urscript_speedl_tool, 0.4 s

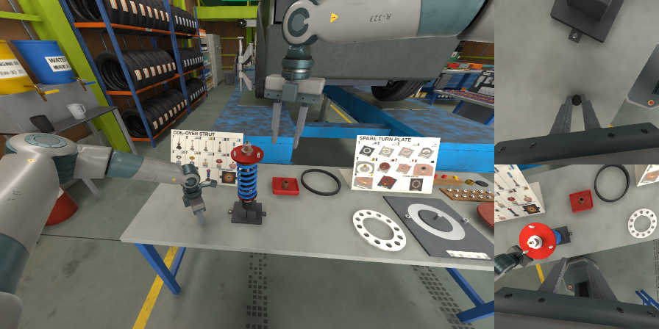R 109 227 426, -1 100 1, 90 1 -43, 50. L -211 647 460, 0 100 0, 48 0 -88, 21. Base. Head 0 36. Camera 663, 0 59 81, 100 0 0

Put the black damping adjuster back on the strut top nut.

speedl(in_tool([-0.053, 0.220, 0.010, -0.01, 0.00, -0.61]), a=5) # right
rq_move(155) # right
speedl(in_tool([-0.001, -0.001, 0.000, 0.00, 0.00, 0.00]), a=5) # left
rq_move(253) # left
set_base([0.000, 0.000, 0.000])
set_head([0.00, 0.00])
